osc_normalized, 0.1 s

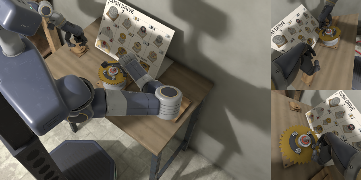R 447 -20 100, 0 0 -100, 61 79 0, 7, tips 18 32 106, 18 64 108, 6 43 74, -10 40 66, -21 39 60. L 358 227 153, -16 -20 -97, -79 61 0, 7, tips 17 -32 106, 18 -63 107, 7 -43 74, -10 -40 66, -22 -39 59. Base. Camera -116 -686 1226, 39 40 -83, 72 -70 0

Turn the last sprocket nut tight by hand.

[-0.022, 0.074, 0.000, 0.000, 0.000, 0.000, 0.88, 0.000, 0.000, 0.000, 0.000, 0.000, 0.000, 0.000, 0.000, 0.000, 0.000, 0.000, 0.000, 0.000, 0.000, 0.000, 0.004, -0.004, -0.001, 0.000, 0.000, 0.000, 0.86, 0.000, 0.000, 0.000, 0.000, 0.000, 0.000, 0.000, 0.000, 0.000, 0.000, 0.000, 0.000, 0.000, 0.000, 0.000, 0.001, -0.002, -0.001]
